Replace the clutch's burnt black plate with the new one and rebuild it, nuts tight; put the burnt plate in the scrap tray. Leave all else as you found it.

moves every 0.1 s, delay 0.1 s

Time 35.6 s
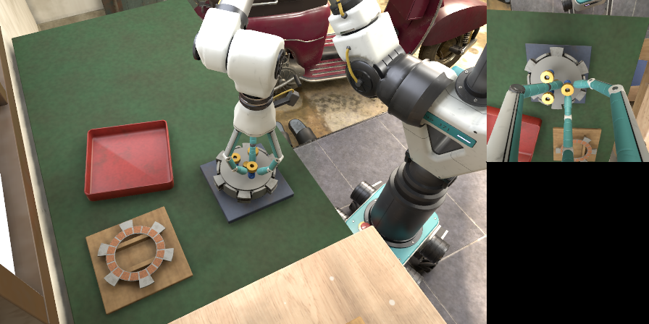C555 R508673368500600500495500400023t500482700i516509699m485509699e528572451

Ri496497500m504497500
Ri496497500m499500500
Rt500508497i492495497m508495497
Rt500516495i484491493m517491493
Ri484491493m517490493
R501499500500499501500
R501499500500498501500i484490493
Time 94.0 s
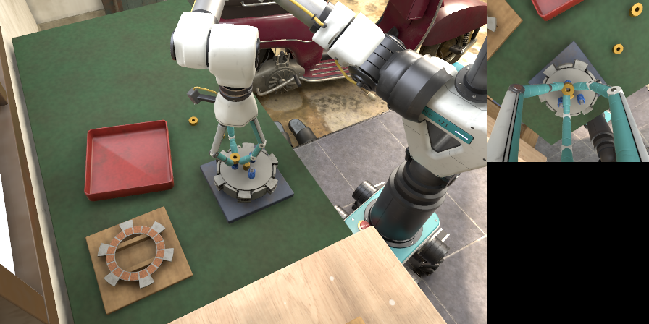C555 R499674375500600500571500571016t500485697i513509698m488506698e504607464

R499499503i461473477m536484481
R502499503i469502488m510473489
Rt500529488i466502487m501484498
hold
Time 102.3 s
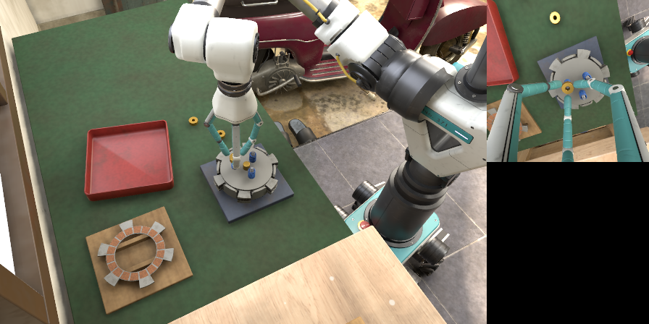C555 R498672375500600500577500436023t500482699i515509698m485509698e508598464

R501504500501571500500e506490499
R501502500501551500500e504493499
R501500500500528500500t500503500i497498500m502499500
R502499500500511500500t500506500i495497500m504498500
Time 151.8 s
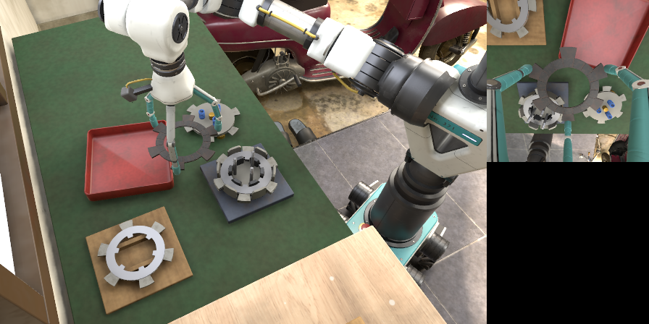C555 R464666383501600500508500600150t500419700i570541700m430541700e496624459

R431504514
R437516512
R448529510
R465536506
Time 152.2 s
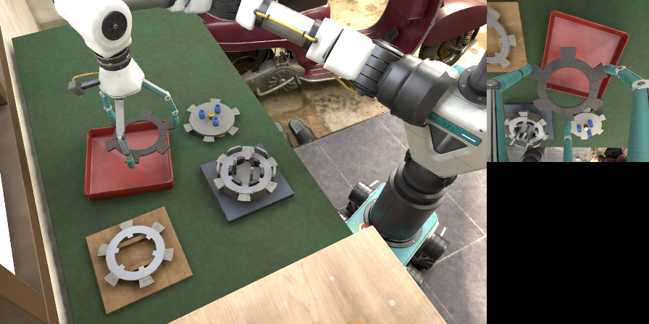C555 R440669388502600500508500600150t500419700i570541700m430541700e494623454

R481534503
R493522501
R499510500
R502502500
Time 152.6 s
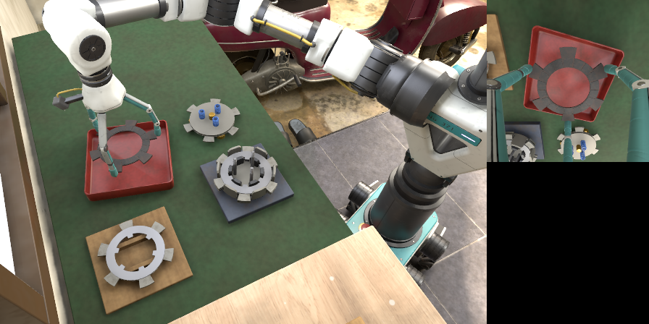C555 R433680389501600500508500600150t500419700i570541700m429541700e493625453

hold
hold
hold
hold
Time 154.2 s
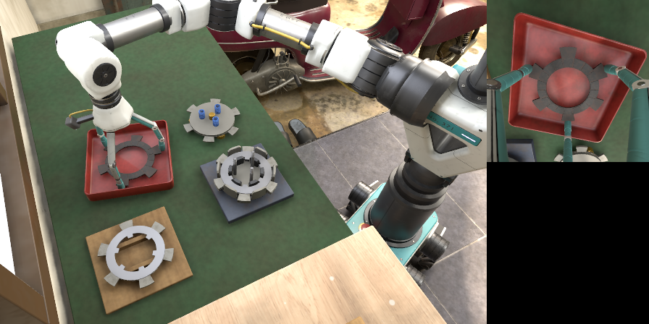C555 R433694389500600500508500600150t500419700i570541700m429541700e493630456

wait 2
Rt500514502i479487503m520488503
Rt500505501i493496502m507496502
Rt500499500i501500500m499500500
Rt500499500i501501500m499501500
Rt500498500i501501500m499501500
Rt500498500i502501500m498501500
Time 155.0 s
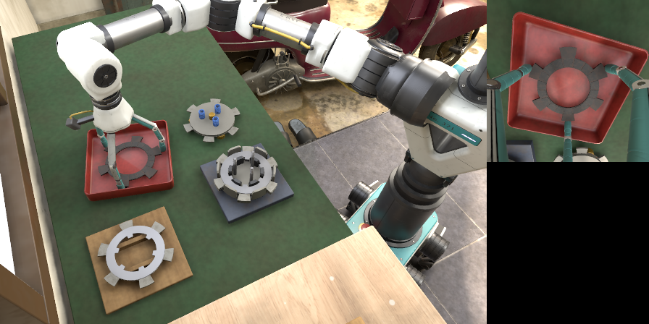C555 R433695389500600500508500600154t500417700i572543700m428542700e493630456

hold
Rt500498500
R501496500500499500500i501500500
R501486500500497500500t500499500m499501500
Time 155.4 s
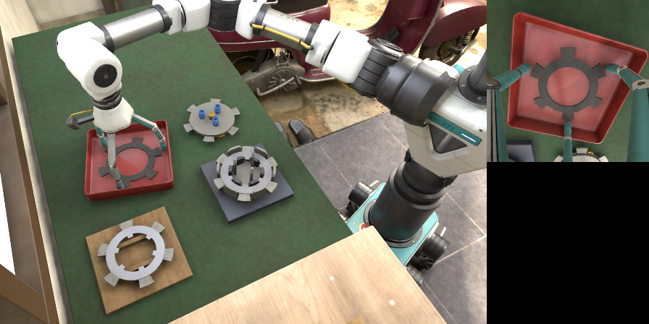C555 R433694389500600500508500600159t500414700i574544700m426543700e493630456

R502473500500495500500t500496500i503501500m497502500
R502460499500493500500i503501500m497502500
R503454496500491500500
R506460482500490500500
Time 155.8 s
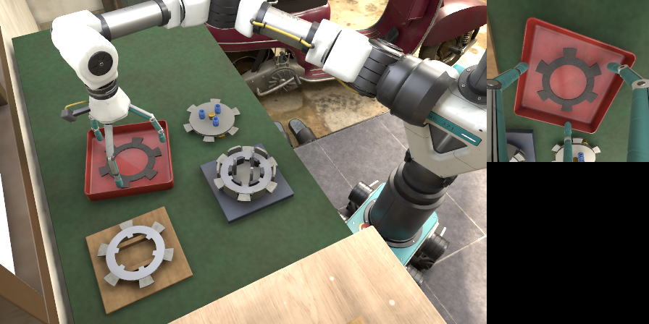C555 R433686389500600500502500600166t500410700i577545700m423545700e493628455

R510472466500490500500e492487473
R514485447500489500500e488488463
R517493436500488500500e488489455
R519496430500487500500e490490451
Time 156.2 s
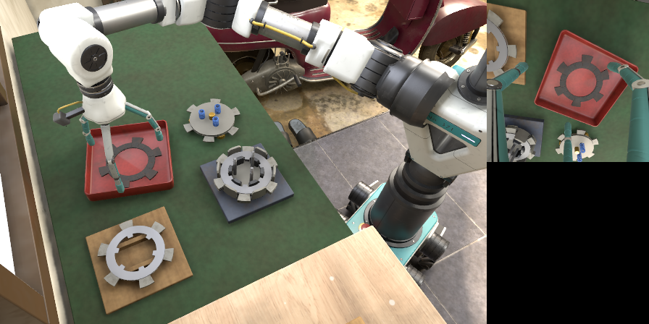C555 R437677374501600500488500599167t500410700i578545700m422545700e490622444

R520498428500487501500e490490446
R519499427500487500500e493494444
R519500427500487500500
R519500428499487500500
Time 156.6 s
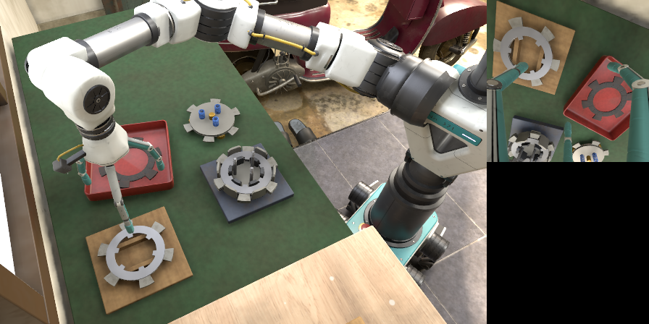C555 R442677349501600501472500596167t500410700i578545700m422545700e487618425

R519503432499488501500
R515510448499489501500
R510514465499491500500
R505512484499494500500
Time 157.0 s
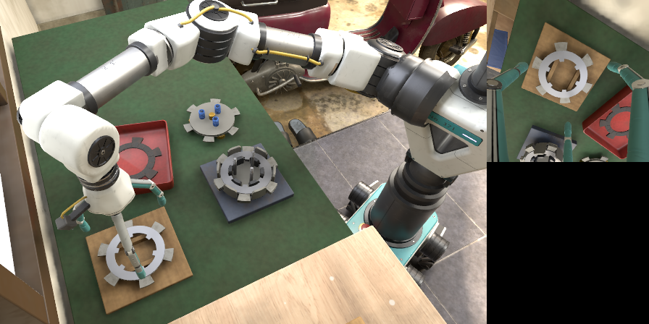C555 R447680329500600500460500591167t500410700i578545700m422545700e487617409

hold
R502501499
hold
hold
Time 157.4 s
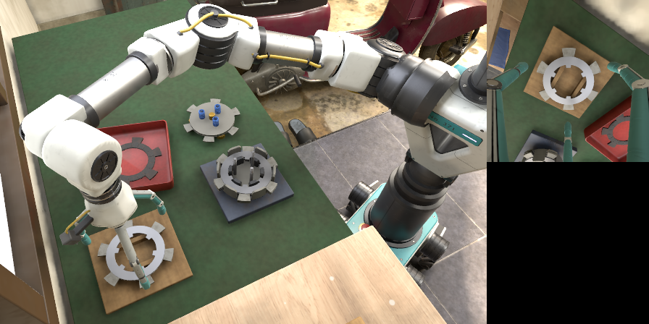C555 R447682327500600500457500590167t500410700i578545700m422545700e487617408

hold
hold
hold
R501498501
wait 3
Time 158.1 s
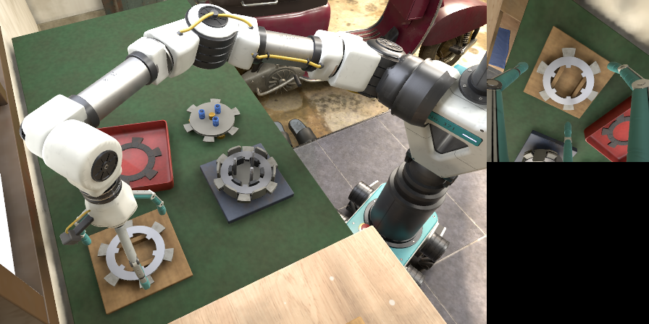C555 R447682327500600500457501590167t500410700i578545700m422545700e487618408

hold
R501507501e497510498
R501514501
R501520501
R501519501
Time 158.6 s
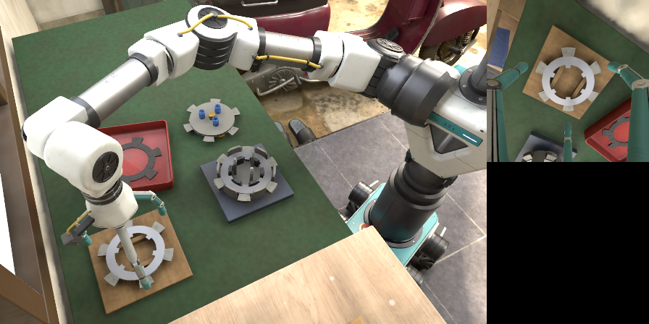C555 R447685328500600500457500590167t500410700i578545700m422545700e486620409

R502516501
R502515500
R502510500
R502504500
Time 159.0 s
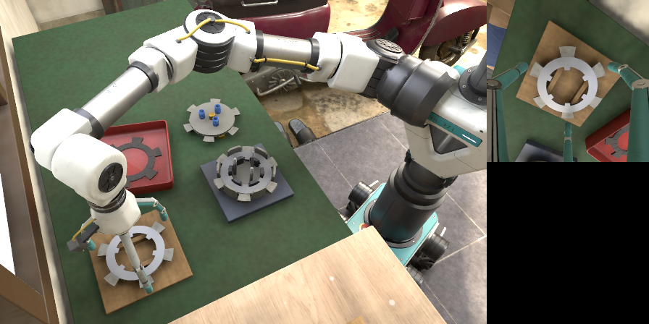C555 R447691328500600500457500590167t500410700i578545700m422545700e486622409

hold
Rt500502500i498499500m501499500
Rt500508500i493496500m506496500
Rt500502501i497499501m502499501
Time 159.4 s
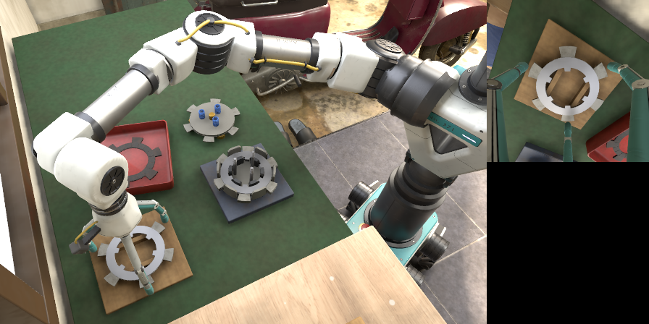C555 R447692328500600500457500590164t500412700i576544700m423544700e486622409

Rt500508501i489494502m511494502
Rt500499499i498499499m502499499
Rt500497499i503501499m501500499
Rt500503501i495497501m503498501
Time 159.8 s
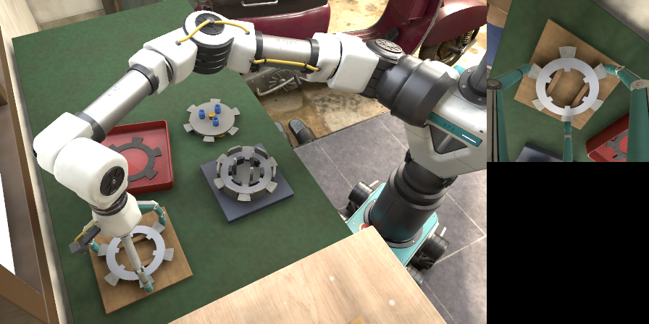C555 R447692328500600500457500590154t500415700i572542700m428541700e486622409

Rt500513503i484490504m515491504
Rt500525503i470483503m528484503
hold
Rt500521502
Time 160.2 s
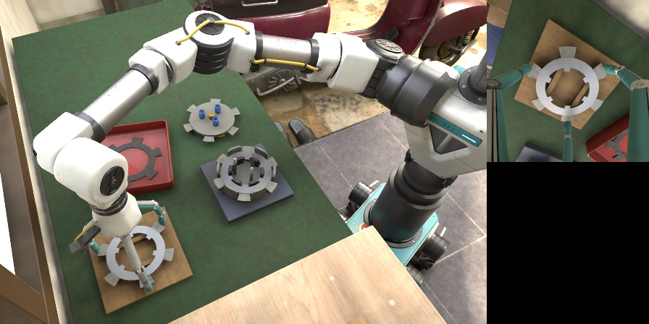C555 R447692328500600500457500590150t500418700i570541700m430541701e486622409

Ri472483502
Rm527484503
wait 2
R502490500
R502480500500499500500
R502463500500497500500
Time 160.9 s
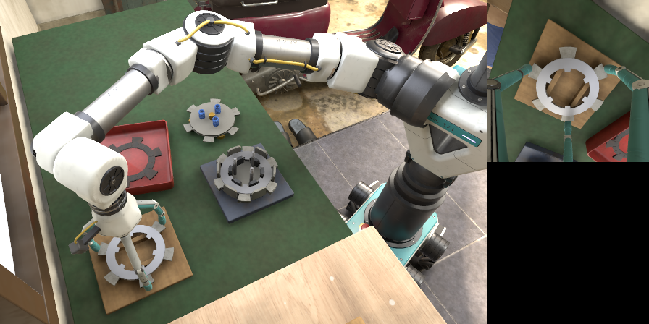C555 R447690328500600500457500590150t500419700i570541700m430541701e486621409

R502451501500494500500e504486490
R505447503500492501500e505484495
R511452507500490500500e504486500
R521461517500490500500e502489515
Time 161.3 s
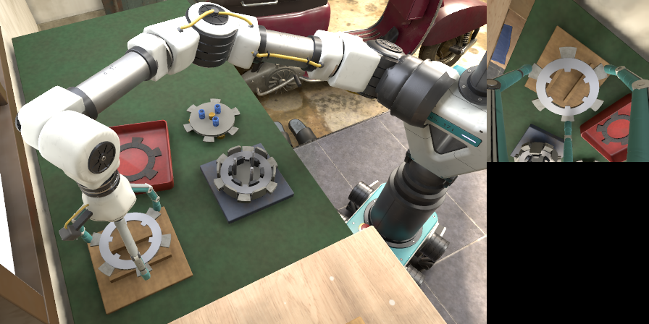C555 R448674329500600500449500586150t500419700i570541700m430541701e488615409

R531470525500489500500
R541480534500489500500
R548488539501490500500e504494549
R551495542501490500500
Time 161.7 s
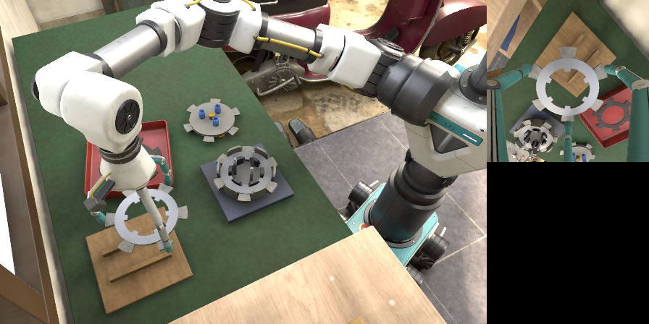C555 R460666339500600500439500579150t500419700i570541700m430541701e489612422

R553497542501490500500m528485503
R554498543500490499500
R553499542500490499500
R552499542500490499500e506517543
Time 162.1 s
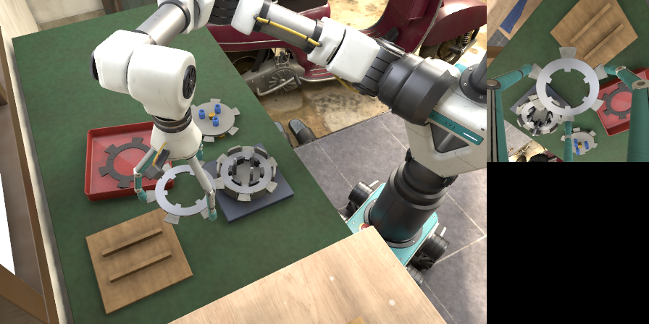C555 R478666353499600499430500571150t500419700i570541700m430541701e492613440

R553498542501490499500
R552498542501490499500
R550498540501490499500
R543501534501491499500
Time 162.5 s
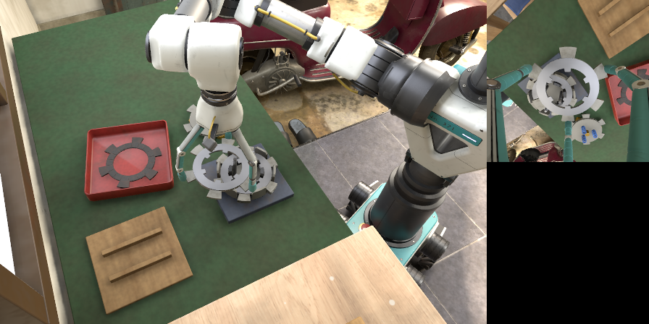C555 R496666367499600499422500562150t500419700i570541700m430541701e495618453

R533506526501493499500
R521512516
R512514509
R506511504
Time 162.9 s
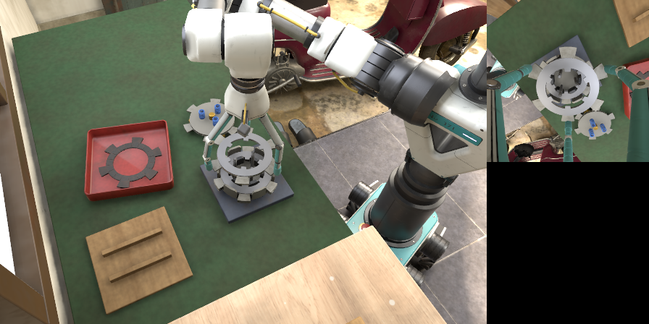C555 R504669374499600500418500557150t500419700i570541700m430541701e497621459

Ri472484503
R502501500
hold
hold
hold
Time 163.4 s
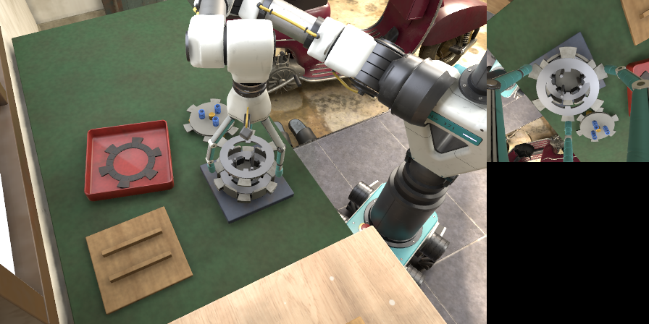C555 R505671375500600500418500557150t500419700i570542700m430541701e497622459

hold
R501498499
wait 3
R502505500
R502512500
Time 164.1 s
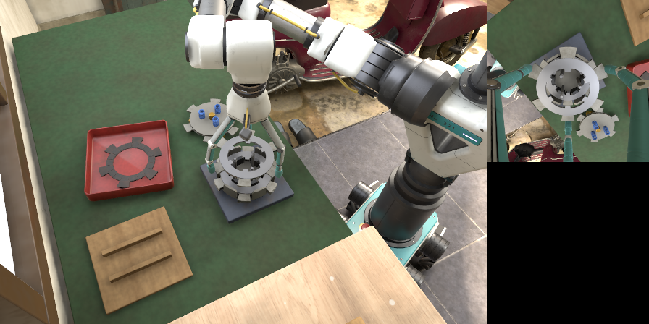C555 R505672374500600500418500557150t500419700i570542700m430541701e497622459

R501519500e499513505
R501521499
R502519500
R502515500
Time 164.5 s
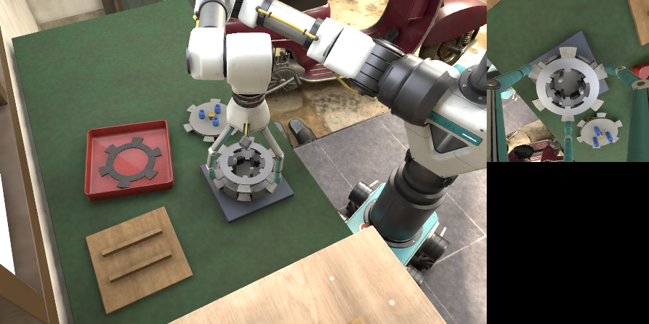C555 R505679374500600500418500557150t500419700i570542700m430541701e496625460

R502511500499499500500i471484503m527486503
R502510500
R501509500
R501508500
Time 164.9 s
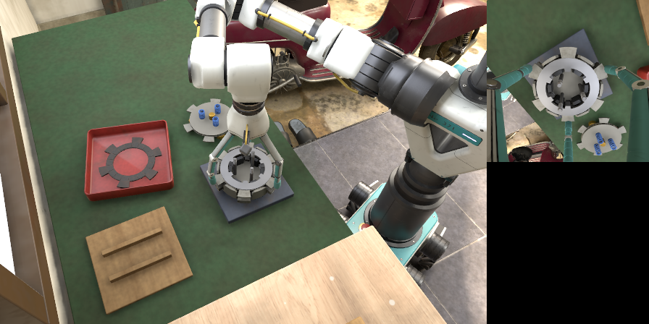C555 R505683374500600500417500556150t500419700i570542700m430542701e497627461

hold
hold
R502499500
hold
hold
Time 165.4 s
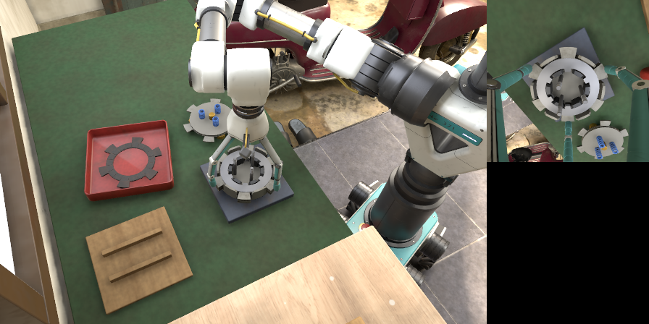C555 R505685374500600500417500556151t500419700i570542700m429542700e497627461

R501499500t500510501i486492502m513493502
Rt500499500i500499500m500499500
Ri501500500m499500500
Rt500498500i501501500m499501500
Rt500499500i501501500m499501500
Rt500498501i502501501m498501501
Rt500497501i503501501m498501501
Rt500497500i502501500m498501500
Rt500497499i502500499m499500499
Rm498500499
R502492500
R502481500i501500500
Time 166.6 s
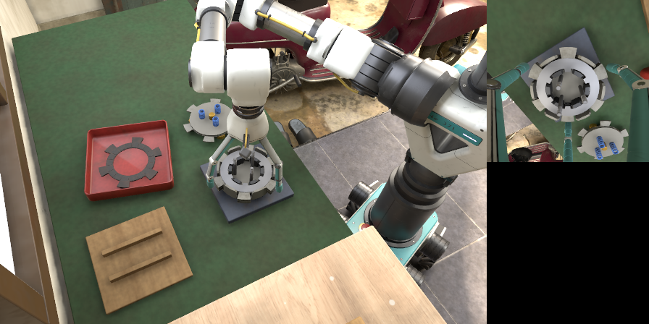C555 R505685374500600500417500556163t500412699i576544700m424544700e497627461

R501466500500504500500t500498500i502501500m498501499
R501453500500511500500
R498452507500517500500t500499500e502491499
R493462518500520500500
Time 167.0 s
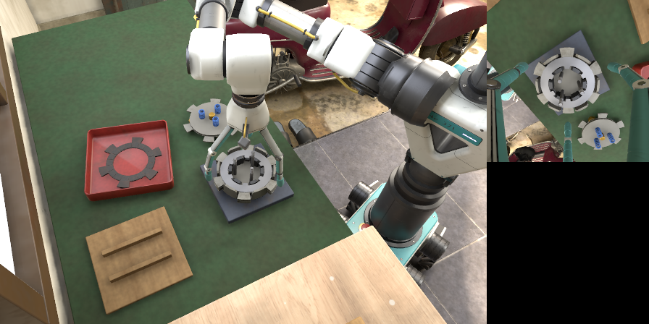C555 R504674374500600499422501562167t500410699i578545699m422545699e497623460

R486477534501521500500
R478489549501524500500
R479495549501522500500
R484498536500516500500
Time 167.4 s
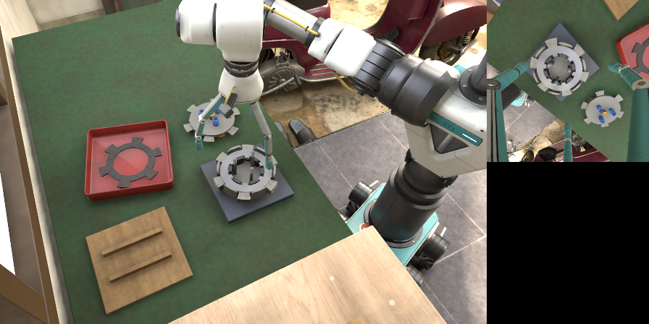C555 R499666386500600500441501581167t500410699i578545699m422545699e501630470

R492499521501509501500
R496499512501505501500e507507510
R497498509501504501500e507502508
R497498509500504500500
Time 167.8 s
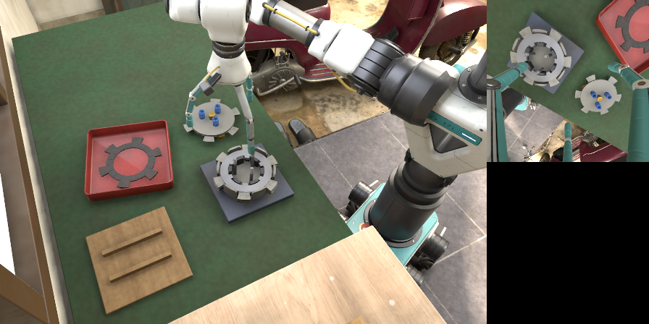C555 R495666395500600500451500587167t500410699i578545699m422545699e504633474

R497499509500504500500
R497500509500504500500
R497499510500504501500
R497498510500504500500
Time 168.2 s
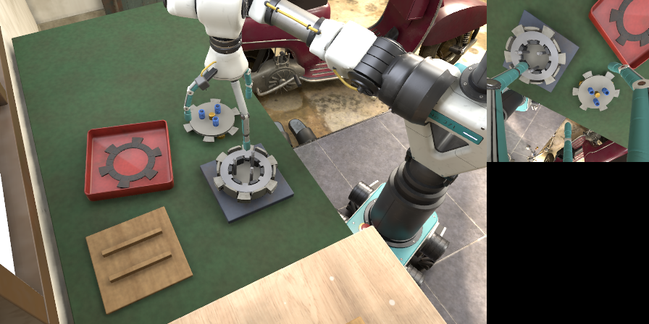C555 R494666398500600500455500589167t500410699i578545699m422545699e506634476

R496498510500504500500
R496498510500504500500
R496499510500505500500
R496499512501505501500e512494512
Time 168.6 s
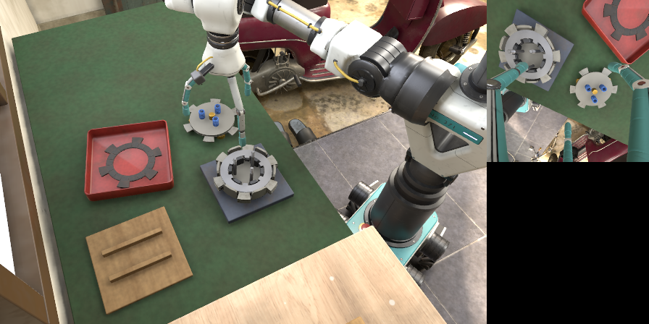C555 R493666401500600500459501591167t500410699i578545699m422545699e508634479

R494500515501507500500e515494516
R493500518500508500500e519490517
R493500520500509500500e522488520
R493500519500508500500e524484520
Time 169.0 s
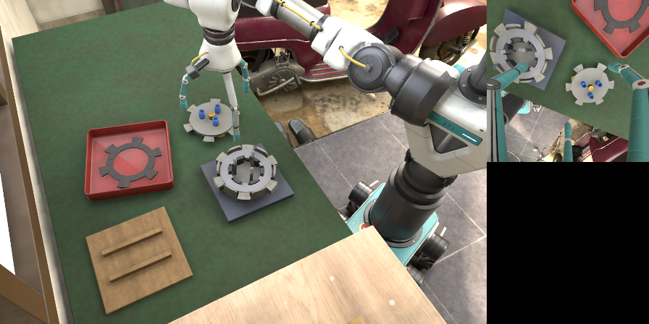C555 R490666406500600500466500594167t500410699i578545699m422545699e514630484

R493501517500508500500
R493500517500508500500
R492503519500510501500e529475517
R489515526500518501500e540465520
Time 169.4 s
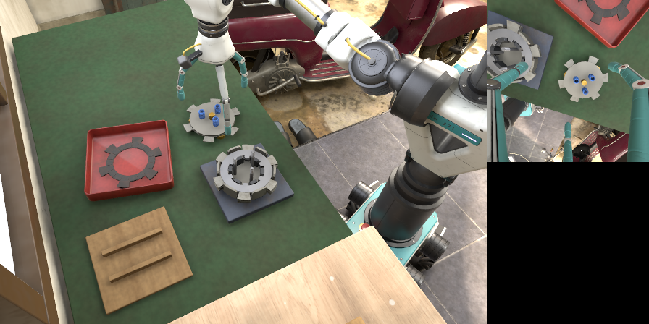C555 R487667412501600500475500597167t500410699i578545699m422545699e522624490

R487528531500524501500e543466519
R490535526500525500500
R494533515500520500500
R498521506500512501500
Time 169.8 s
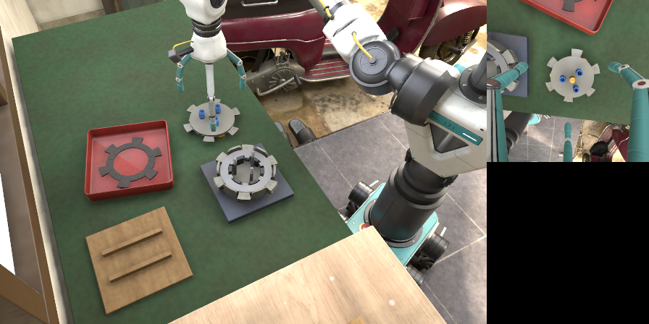C555 R483677421501600500501500600167t500410699i578545699m422545699e534615495

hold
hold
hold
R501501499500500500500
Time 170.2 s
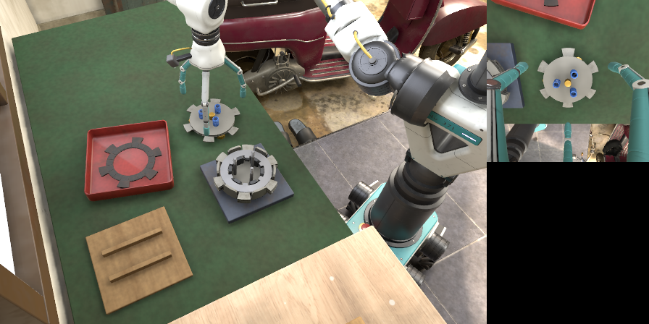C555 R483681422500600500508500600167t500410699i578545699m422545699e535614495

R501509500
R502518500500501500500
R502524501
R502525501
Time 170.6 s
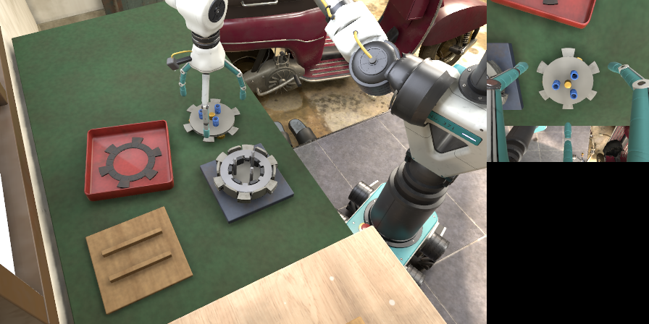C555 R483685422500600500509500600167t500410699i578545699m422545699e535615495

R501523500
R501519499
R501512499
hold
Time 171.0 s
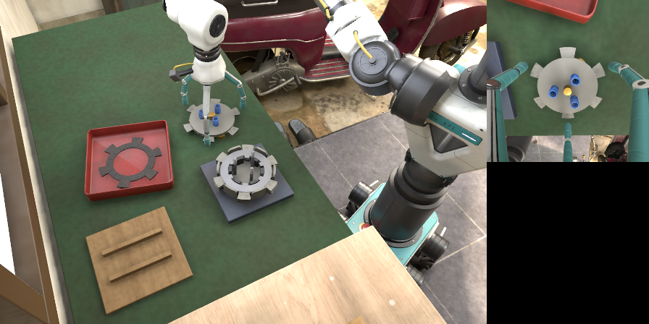C555 R483693422500600500509500600167t500410699i578545699m422545699e535615495

hold
R502499500t500503500i497498500m503498500
Rt500505500i496497500m505497500
Rt500505500i496497500m505497500
Rt500505500i496497500m505497500
